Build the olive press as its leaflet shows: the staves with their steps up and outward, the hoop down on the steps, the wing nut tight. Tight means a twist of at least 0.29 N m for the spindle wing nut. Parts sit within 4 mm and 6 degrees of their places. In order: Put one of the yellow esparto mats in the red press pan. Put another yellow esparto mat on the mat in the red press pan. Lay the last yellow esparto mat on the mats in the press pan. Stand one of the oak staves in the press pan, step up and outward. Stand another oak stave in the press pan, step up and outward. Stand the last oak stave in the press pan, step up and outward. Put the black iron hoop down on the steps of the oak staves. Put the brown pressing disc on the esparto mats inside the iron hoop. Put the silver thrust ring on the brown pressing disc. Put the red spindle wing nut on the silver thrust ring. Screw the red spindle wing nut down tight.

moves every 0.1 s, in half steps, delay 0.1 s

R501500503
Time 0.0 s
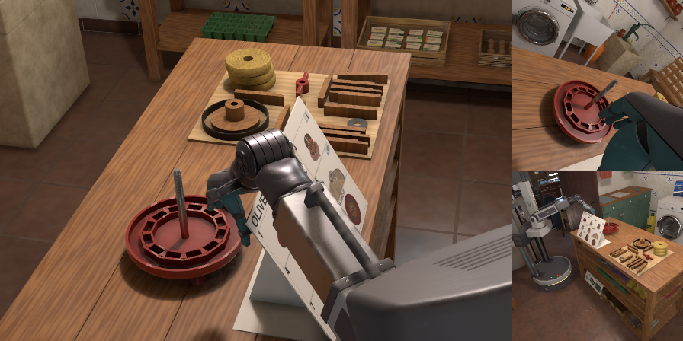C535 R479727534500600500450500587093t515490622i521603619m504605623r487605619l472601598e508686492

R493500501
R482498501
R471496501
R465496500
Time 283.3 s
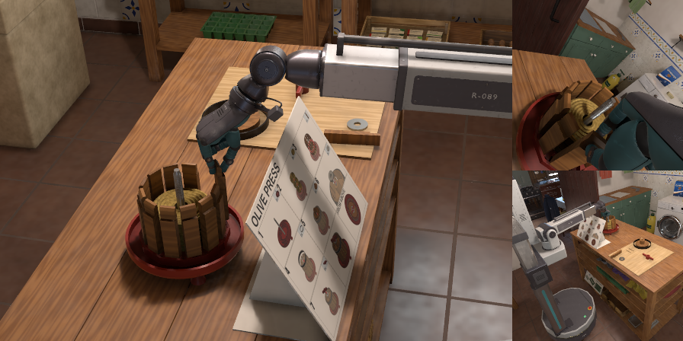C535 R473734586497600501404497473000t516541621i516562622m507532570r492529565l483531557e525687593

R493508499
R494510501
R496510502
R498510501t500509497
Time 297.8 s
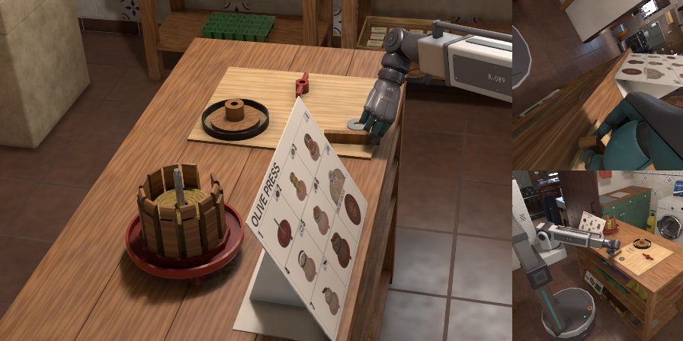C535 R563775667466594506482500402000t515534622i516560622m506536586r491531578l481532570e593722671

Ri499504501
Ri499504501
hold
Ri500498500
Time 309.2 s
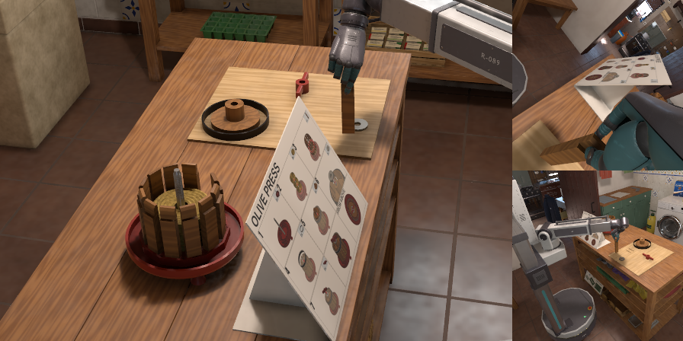C535 R544740668483598503483500401000t515539622i516560622m507533571r492529565l483531558e569691674

R434488454500510500500
R417486440500516500500r500500498
R405486431499522503500
R398484426499524503500
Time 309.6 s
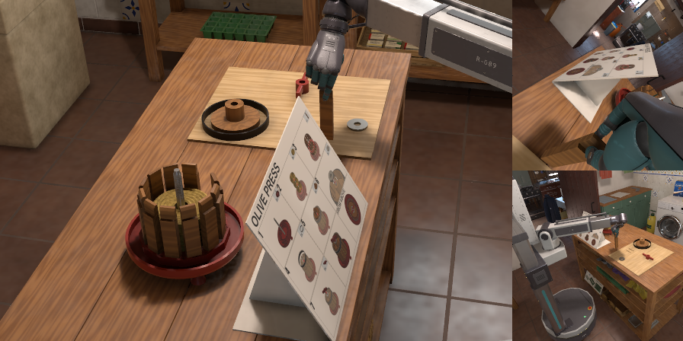C535 R528737656483598505473500404000t515539621i516560622m507533570r492529564l483531557e558689663

R396482427499526503500
R396482427499526503500
R399484423499526503500
R401484419500526504500
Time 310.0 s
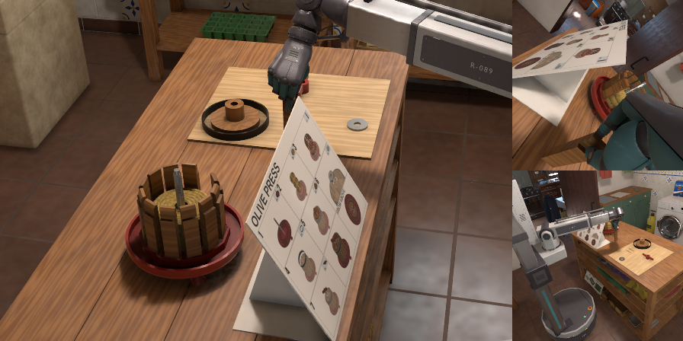C535 R506734640484598508455500411000t515539621i516560622m507533570r492529564l483531557e544686648

R407482416500528504500
R411480412499528503500
R415480407501526502500
R421480402502524504500
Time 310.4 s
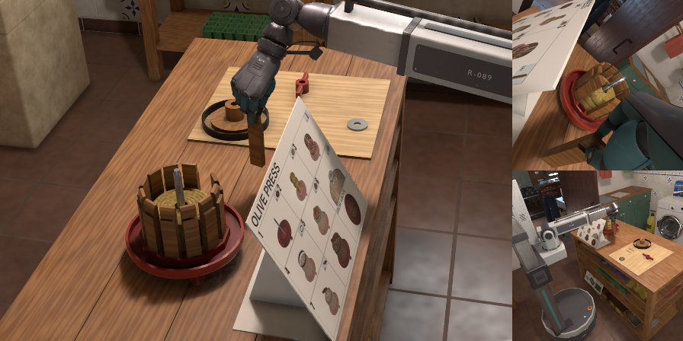C535 R488730621486598512439501421000t515539621i516560622m507533570r492529564l483531557e531683629

R428482401500522504500
R434488408499516503500
R444496421499510503500
R457508442
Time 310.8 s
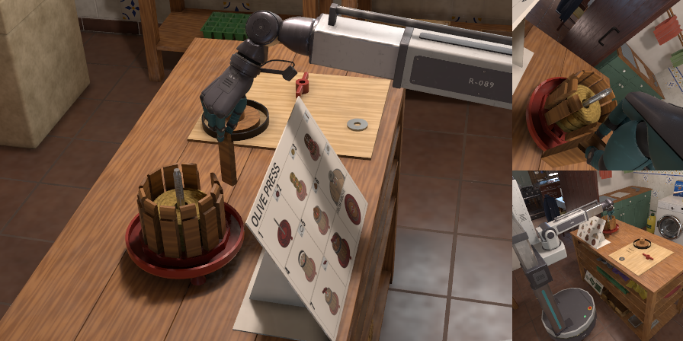C535 R474727602486598514430500429000t515539621i516560622m507533570r492529564l483531557e521681611

R471518459
R482522476
R490522490
R496514497
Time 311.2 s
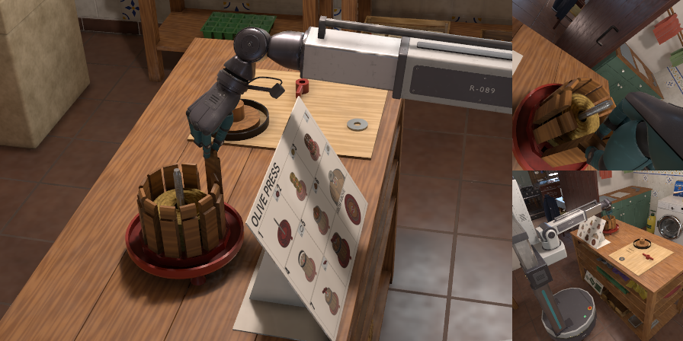C535 R469732595486598514429500429000t515539621i516560622m507533570r492529564l483531557e518684605

hold
hold
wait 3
R502500504
hold
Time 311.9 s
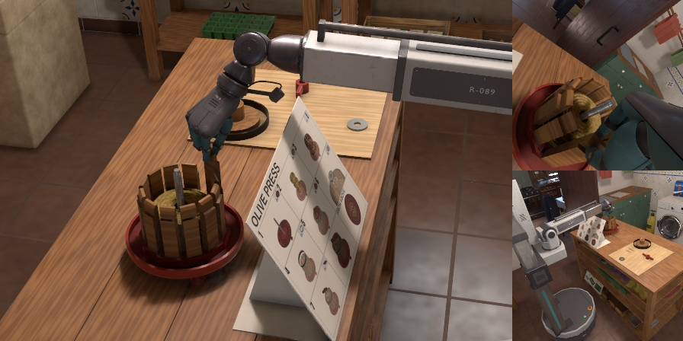C535 R469732595485598514429499429000t515539621i516560622m507533570r492529564l483531557e518685605

hold
hold
R498500501
R495502498
R494506497498500501500
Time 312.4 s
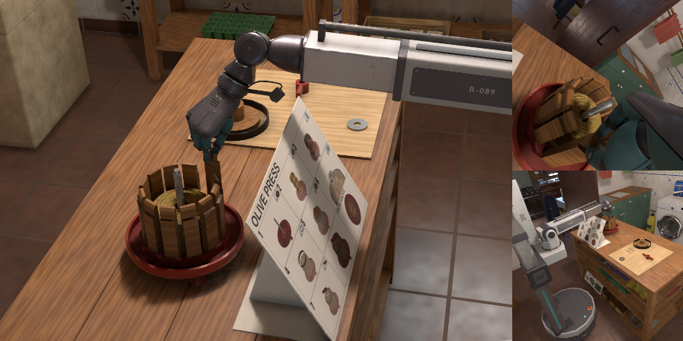C535 R469732595485598514429499429000t515539621i516560622m507533570r492529564l483531557e518685605

R493506495
R493506495498498501500
R494506497
R496508497498498501500
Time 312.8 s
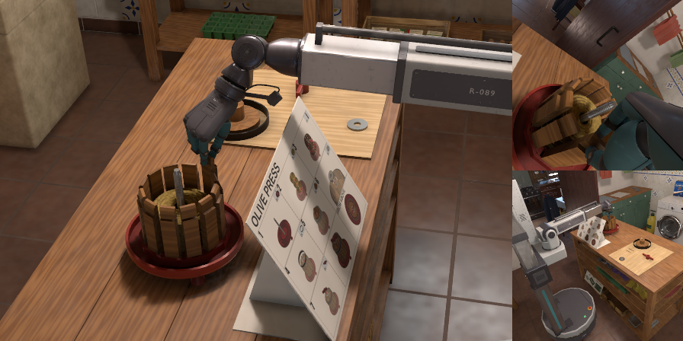C535 R468734594485598513430498429000t515539621i516560622m507533570r492529564l483531557e516687605

R496508497
R497508499
R498510501
R498510501
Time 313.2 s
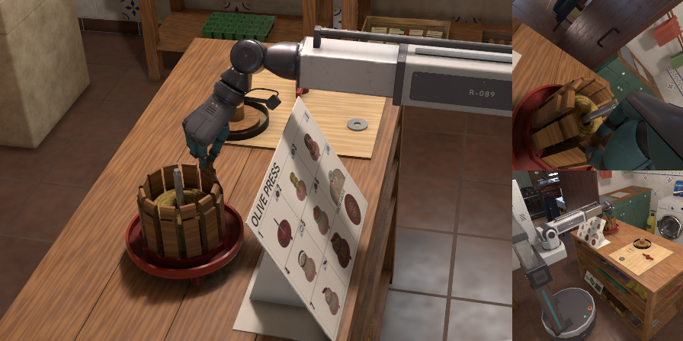C535 R467736593484598512430498428000t515539621i516560622m507533570r492529564l483531557e516689604

R499510503t501508498i501491498l501500500
R499510503
R499510503
R499510503t502510496
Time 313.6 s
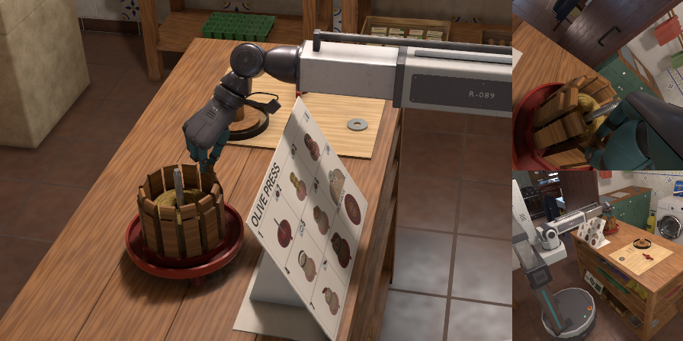C535 R467738593484598512430498428000t515538622i516559622m507533570r492529564l483531556e516690605

R499512503
R499512503497500499500
R499510503
R499506503
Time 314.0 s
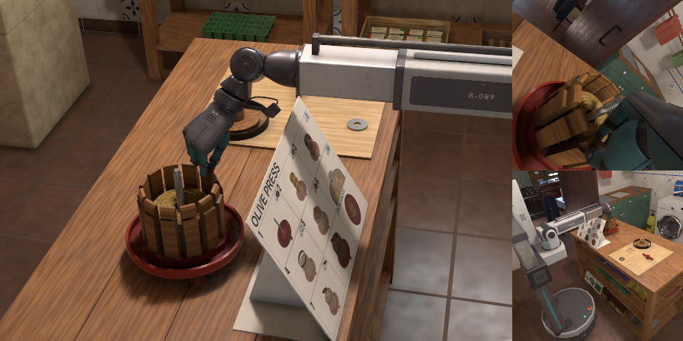C535 R467741593485598511430497428000t515539622i516559622m507533570r493529564l483531556e516693605

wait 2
Rt501505498i501496499
Rt500500501i500499500r500500499
Rt500499500i500501500r500500499
Rt500499500r499500500
Rt500499499r499500500
Ri500501500r500501500
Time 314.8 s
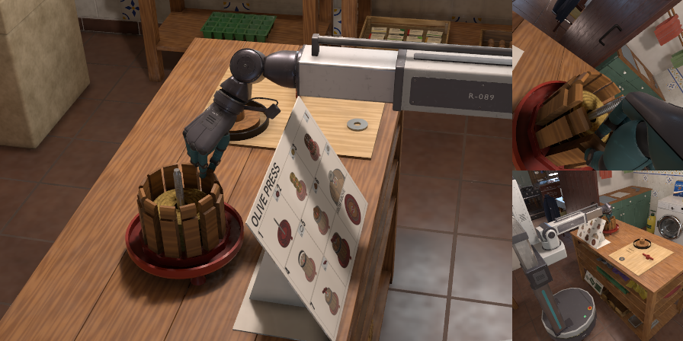C535 R467741593485598511430497428000t514537622i516561622m507533570r492529564l483531556e516693605

Rt500495500i499505501m500500501r500500501l500500501
Rt500494500m500501508r500500505l500500502
Ri500503500m499502511r500499506l500500508
Rt501498500i500499500m500501506r499502509l500501510
Ri500499500m500501506r499501505l500500506
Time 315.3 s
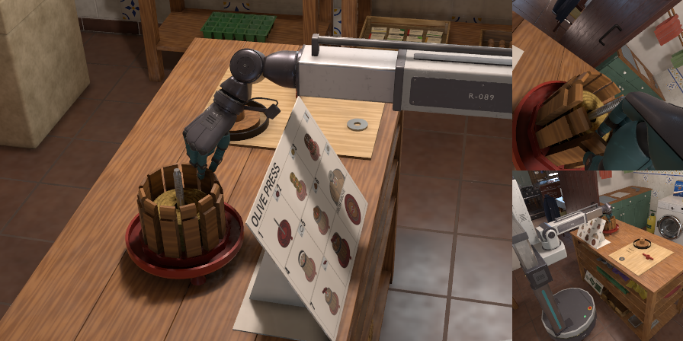C535 R467741593485598511430497428003t514531622i516565622m507534579r492528570l483531561e516693605

Rm500501506r499501503
Rm499502507r500501503l500500502
Rr500501503
Rl500501502
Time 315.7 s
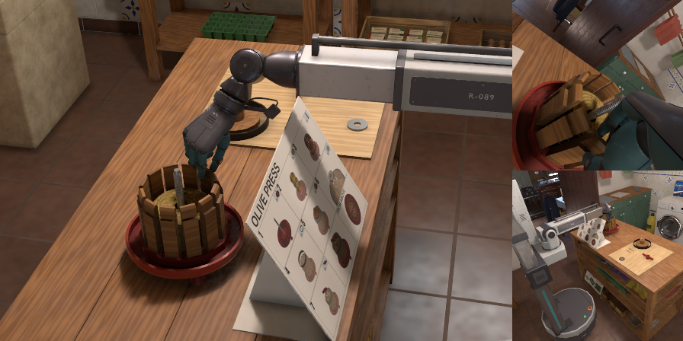C535 R467741593485598511430497428004t515531622i515564622m506535586r492530576l483531566e516693605

R498492501r500501502l500501504
R498478501
R499460503
R501444502
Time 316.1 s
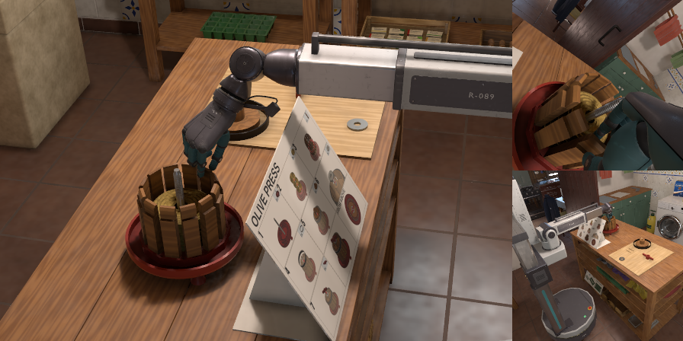C535 R467738593485598511430497428004t515531622i515564622m506536587r492531579l482532570e516689605

R499432503
R498428501
R499436503
R499452503
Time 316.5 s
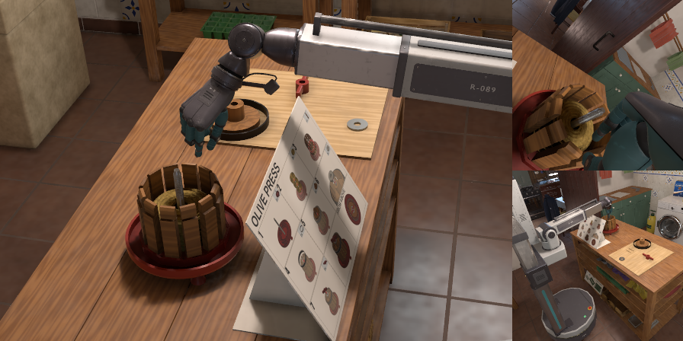C535 R467723593485598511430497428004t515531622i515564622m506536587r492532579l482532570e515677605

R499472503
hold
hold
hold
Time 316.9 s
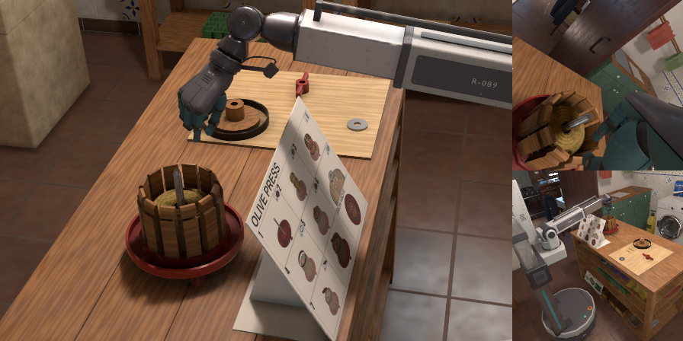C535 R467718593485598511430497428004t515531622i515564622m506536587r492532579l482532570e515674605

hold
Ri500501500
Rt499492503i499511501m500504505r499500500
Rt498470504i500535497m498522521r499505509l499501505
Rt499450496i503553486m498557528r495539535l494519526
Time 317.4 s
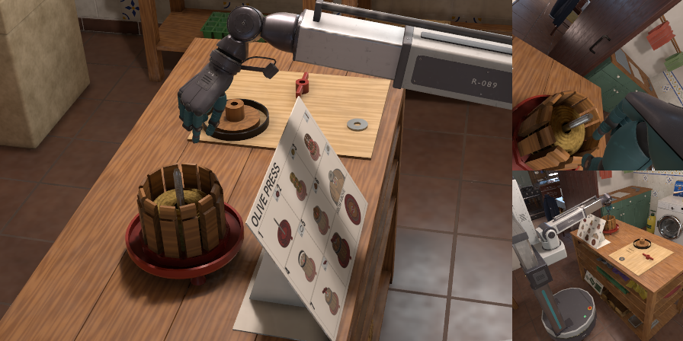C535 R467718593485598511430497428024t514521625i515578623m506542595r491532581l482532571e515674605

Rt501444481i506552476m498577515r494578531l488556531
Rt501460480i506533479m500571496r497586511l487581507
Rt499480486i504513489m501540490l490569485
Rt501493494i501504496m500518492r502525489l497539475
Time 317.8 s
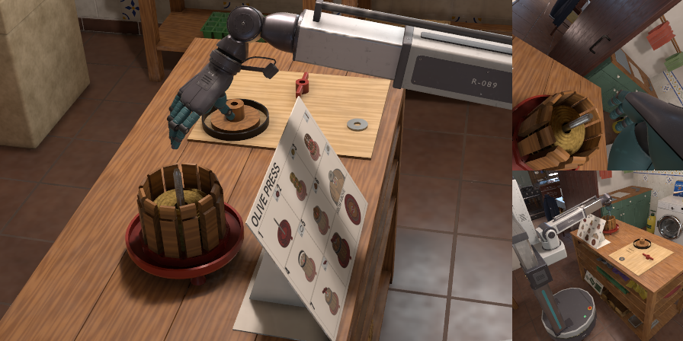C535 R467718593485598511430497428093t514465608i521629601m504625607r486619608l468609593e515674605

Rt501498496m500507495r501513491l500514486
R500500504t501500499i500498502m500499501r501502500l503498502
R501506518t500504502i500494506m500494506r500496505l504493508
R502514538t500508505i500490508m500490509r500490509l503492509
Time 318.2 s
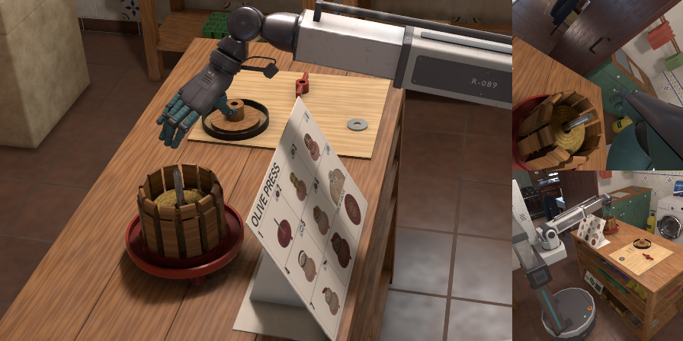C535 R467719595485598511430497428093t515464606i521627602m504628607r487627605l470618585e515674606

R504522562500504500500t500509508i500489509m500489509r500489508l502493507
R506530583499508498500t500512508i500489508r500494504l501497503
R509538600498522496500t500511507i500495504m500495504r500495503l500497503
R509542613497538495500t500504503i500496503m500497503
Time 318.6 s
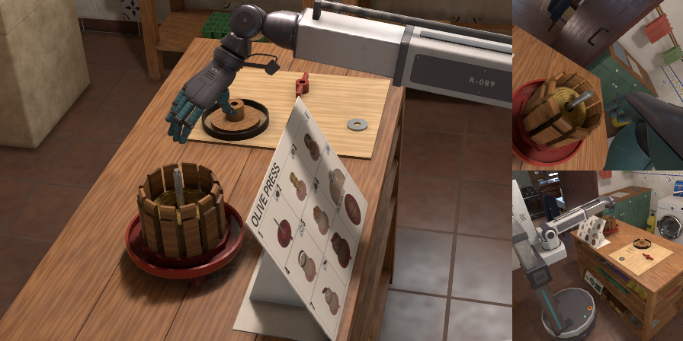C535 R468725611487598511425497434093t515477615i521615612m504617616r487617612l472612591e517679619

R509542616497550495500
R509542616496554493500t500499499
R509542616496554493500t500501499m500499500
R509542616497554495500t500501500i500499500
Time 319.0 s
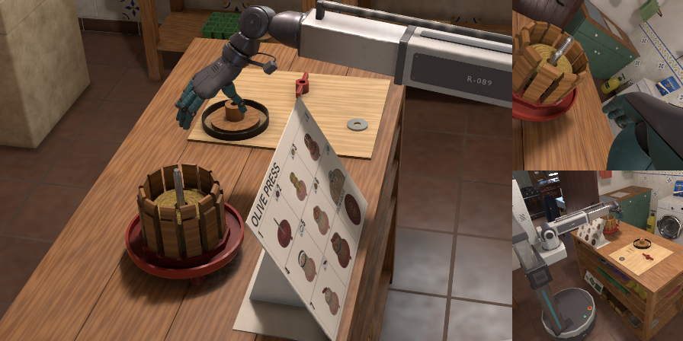C535 R470734635496599511406500466093t515479616i521613614m504615618r487615613l471610592e520686633

R509542616495554496500t500501501i501500500
R509542616495554498500t500501500
R509542616495554498500i500501500
R509542613495554498500
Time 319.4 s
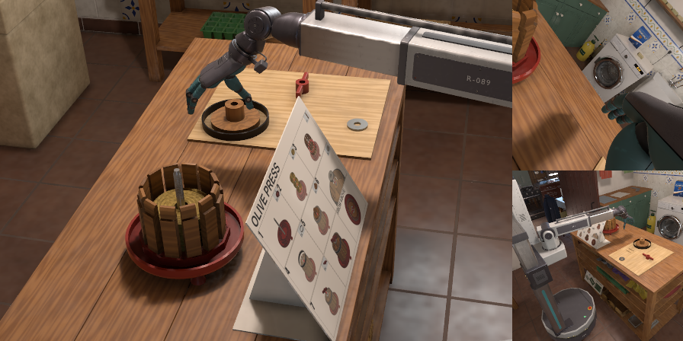C535 R473743659502600506400501505093t515480617i522613614m504614617r487615613l471610592e522694647

R510542615495554498500
R510546615495554498500
R508552612496550500500
R506560604496542500500
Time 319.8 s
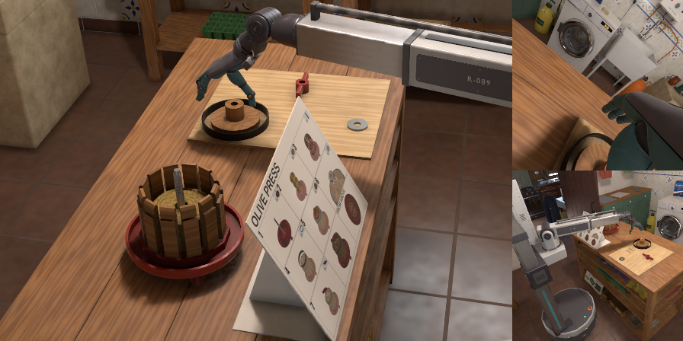C535 R475753683504600499409504541093t515481617i521614614m504614617r487615613l471610592e521702662

R506568581498526501500
R505570554500512500500
R502558529
R500540512
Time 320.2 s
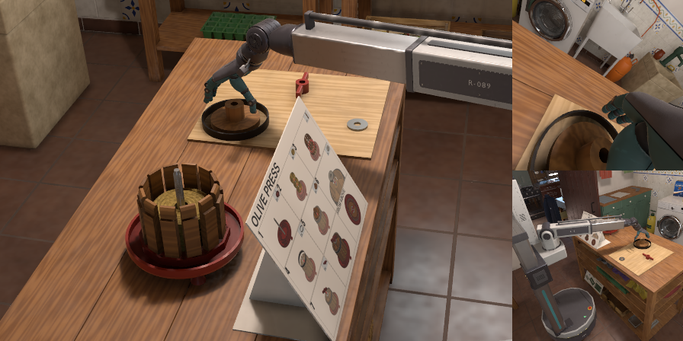C535 R476767696504600497415505552093t515481617i521613614m504614617r487615613l471610592e520714671

R499520503
hold
hold
hold
hold
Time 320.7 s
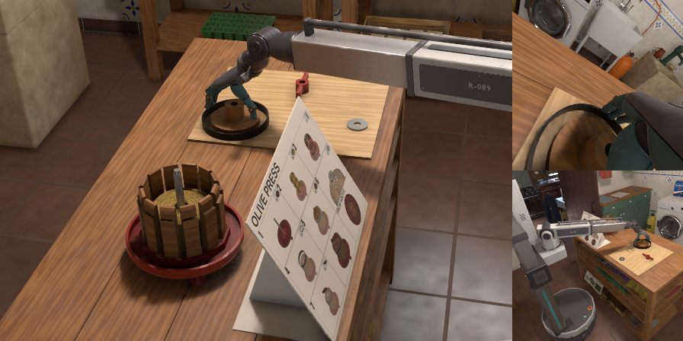C535 R476769696504600498415504552093t515481617i521613614m504614617r487615613l471610592e520716671

R499500498
hold
R499500498
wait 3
R500502500
R502506499
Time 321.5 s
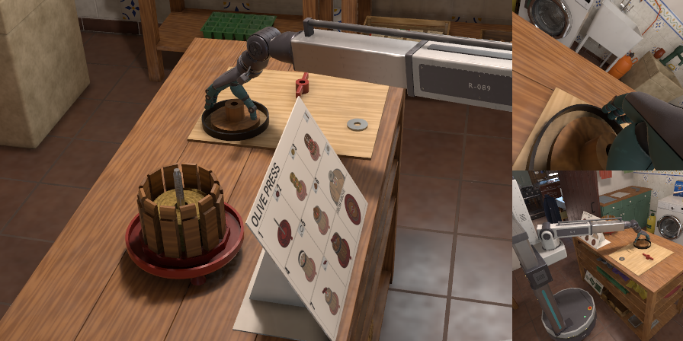C535 R476769696504600498415504552093t515481617i521613614m504614617r487615613l471610592e520716671

R502508499
R503508501
R501508502
R500508500
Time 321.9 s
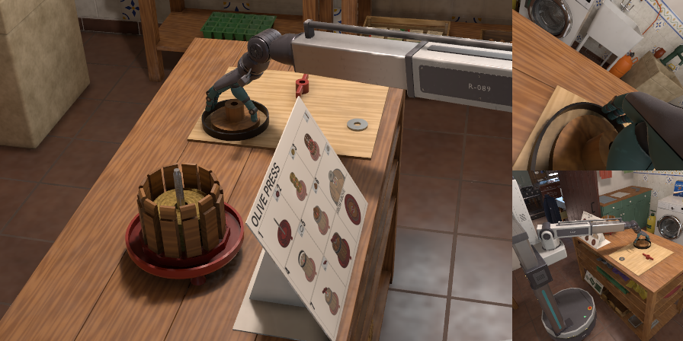C535 R476771696504600498415504552093t515481617i521613614m504614617r487615613l471610592e520718671

R500508500
R500508500
R500510500t500497499i500502498m500503498r500502499l500502498
R500510500
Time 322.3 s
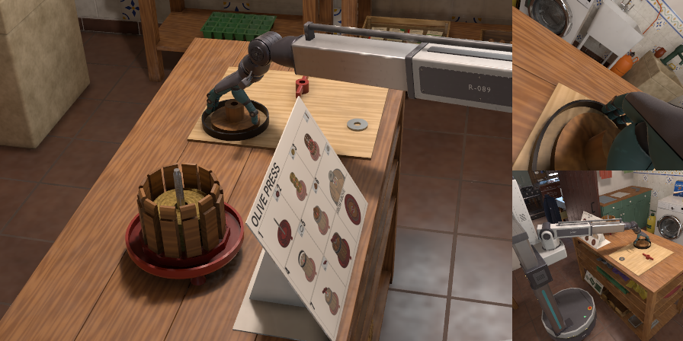C535 R476773696504600498415504552093t515481617i521614614m504615617r487615613l471610592e520719671

R500510500t500497499i500502498m500503498r500503498l500503498
R500512500t499496499i500503498m500503498r500504498l500503497
R500512500r500503498
R500510500
